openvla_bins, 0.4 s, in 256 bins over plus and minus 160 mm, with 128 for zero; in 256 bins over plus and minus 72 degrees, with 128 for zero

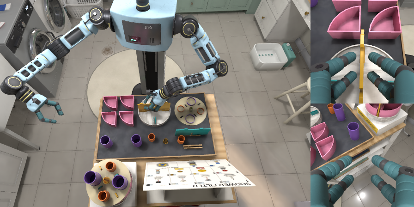R -472 64 903, 62 64 45, -50 77 -40, 30, tips 19 -23 131, 19 23 131, -19 23 131, -19 -23 131. L -37 11 1054, -58 42 70, -5 -87 48, 18, tips 19 17 131, 19 -17 131, -19 -17 131, -19 17 131. Base. Camera 1034, -1 -47 -88

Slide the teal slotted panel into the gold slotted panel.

128 128 128 128 128 128 68 128 128 128 128 128 128 128 128 128 128 128 128 134 113 97 128 127 128 41 128 128 128 128 128 128 128 128 128 128 128 128 128 128 128
